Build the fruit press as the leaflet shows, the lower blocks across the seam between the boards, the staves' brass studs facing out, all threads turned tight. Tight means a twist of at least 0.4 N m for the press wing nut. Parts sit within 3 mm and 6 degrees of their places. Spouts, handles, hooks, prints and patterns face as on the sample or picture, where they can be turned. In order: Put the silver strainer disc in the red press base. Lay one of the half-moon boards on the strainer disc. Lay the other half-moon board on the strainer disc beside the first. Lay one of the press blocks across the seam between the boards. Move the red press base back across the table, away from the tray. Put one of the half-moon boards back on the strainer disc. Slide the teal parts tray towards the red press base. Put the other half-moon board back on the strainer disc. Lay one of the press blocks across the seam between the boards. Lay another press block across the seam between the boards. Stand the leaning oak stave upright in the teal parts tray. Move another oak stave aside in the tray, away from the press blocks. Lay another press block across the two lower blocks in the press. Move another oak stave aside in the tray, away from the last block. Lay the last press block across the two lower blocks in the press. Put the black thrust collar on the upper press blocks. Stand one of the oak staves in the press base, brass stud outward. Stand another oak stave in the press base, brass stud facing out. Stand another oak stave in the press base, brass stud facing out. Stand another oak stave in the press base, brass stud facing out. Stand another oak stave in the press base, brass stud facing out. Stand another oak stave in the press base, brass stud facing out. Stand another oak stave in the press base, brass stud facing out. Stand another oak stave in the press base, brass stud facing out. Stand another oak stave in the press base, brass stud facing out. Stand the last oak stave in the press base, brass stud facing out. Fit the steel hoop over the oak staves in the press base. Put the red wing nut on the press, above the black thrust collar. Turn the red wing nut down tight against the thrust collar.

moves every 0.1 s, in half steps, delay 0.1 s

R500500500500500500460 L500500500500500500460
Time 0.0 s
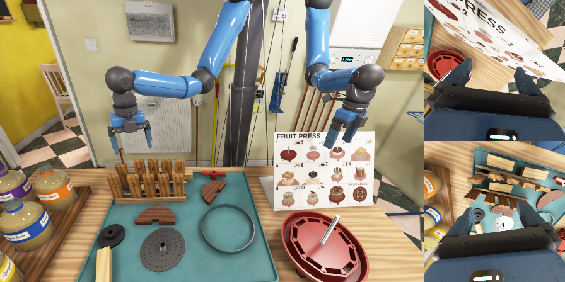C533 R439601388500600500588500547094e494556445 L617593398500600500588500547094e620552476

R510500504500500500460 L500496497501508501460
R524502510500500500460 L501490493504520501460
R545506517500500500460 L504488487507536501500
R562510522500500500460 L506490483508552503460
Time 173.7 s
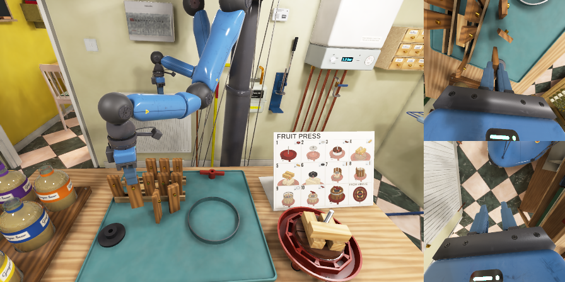C533 R424614553500600500542500409030e500575567 L448610356500600501537501407011e492563422

L568522466500474500500
L574532494500478500500
L578538515499482499500
L569536524499490499500
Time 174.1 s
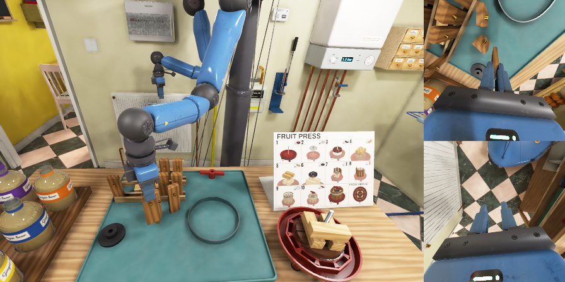C533 R424614553500600500542500409030e500575567 L464615348500600501555501417011e499563419

L555532524
L535526518500500500500
L518518510
L507508504
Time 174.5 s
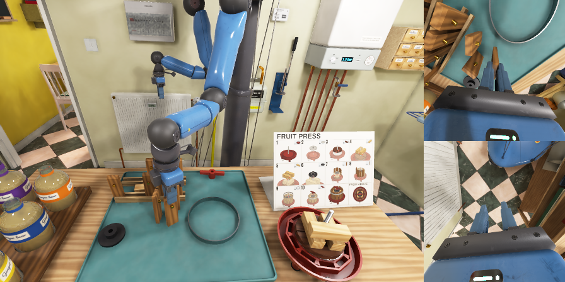C533 R424614553500600500542500409030e500575567 L476622353500600500559500419011e505569427

L501504501
hold
hold
L501498501
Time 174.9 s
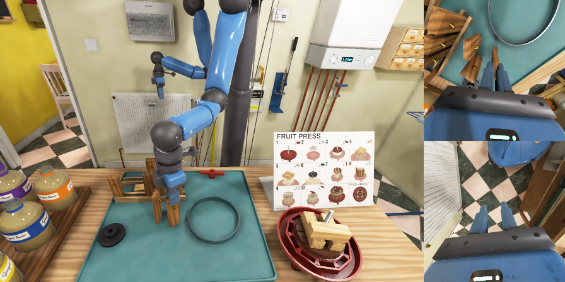C533 R424614553500600500542500409030e500575567 L477623353500600500559500419011e506570428

hold
hold
hold
L500506500
L500514500
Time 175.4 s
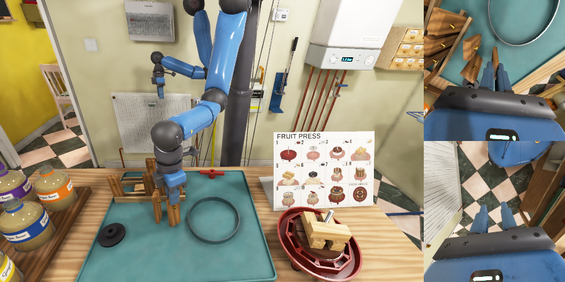C533 R424614553500600500542500409030e500575567 L477623353500600500559500419011e506570428

L500514500
L500510500500500500511
L500506500
hold
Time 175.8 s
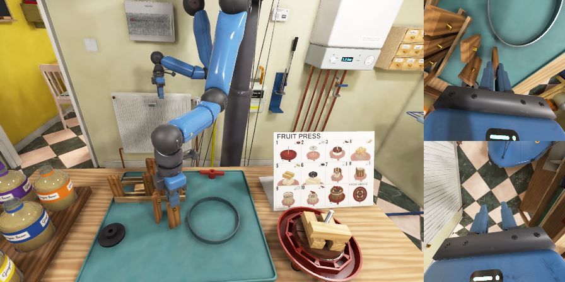C533 R424614553500600500542500409030e500575567 L477626353500600500559500419011e506570428

hold
hold
hold
hold
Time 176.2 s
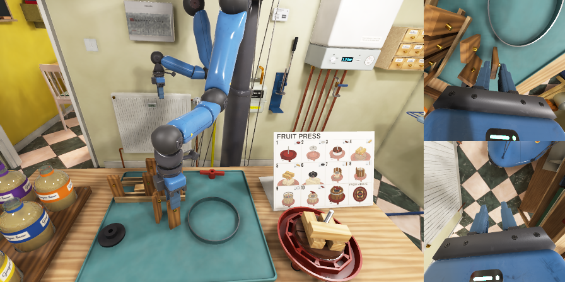C533 R424614553500600500542500409030e500575567 L477626353500600500559500419022e506570428

hold
hold
L501484501
L499468501500498500500
L492456500500488500500
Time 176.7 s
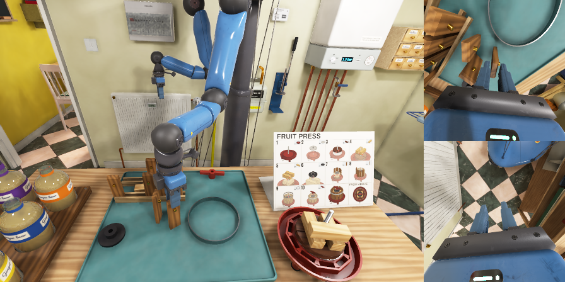C533 R424614553500600500542500409030e500575567 L477624353500600500559500419022e506570428

L480450500500472500523
L458450506500452500500
L436456513500436500500
L425470521500428500500
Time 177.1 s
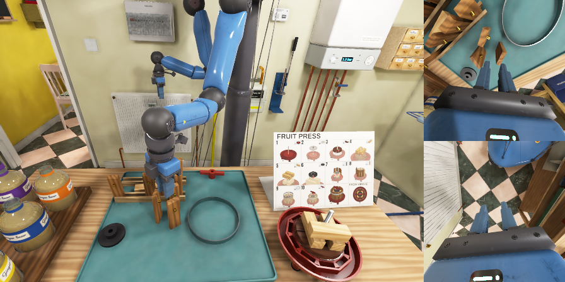C533 R424614553500600500542500409030e500575567 L470614354500600500579500438027e504568426

L425484527500424500500
L431496530500422500500
L436506533501422501500
L441516531501422501500
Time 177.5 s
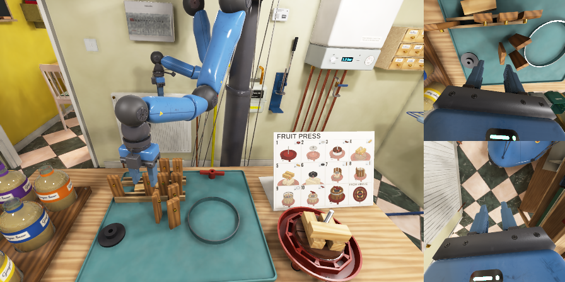C533 R423614553500600500542500409030e500575567 L454611360501600500600499491045e497567426

L442522530500422500500
L445530527499422501500
L448536527499422501500
L456542533500420500500
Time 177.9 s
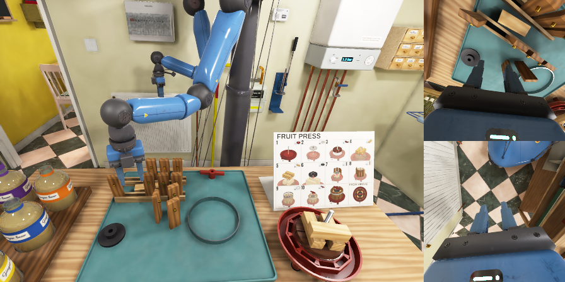C533 R424614553500600500542500409030e500575567 L442617366500600500588500548045e492566428

L466546537500420500500
L479550544500422500500
L487550552499422501500
L496550558499424501500
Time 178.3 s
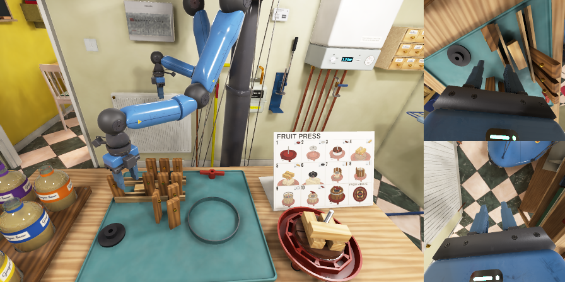C533 R423614553500600500542500409030e500575567 L435627375501600500545499589045e490567432

L504552561499426501500
L506552554500434500500
L507550541501448501500
L504540524501466501500
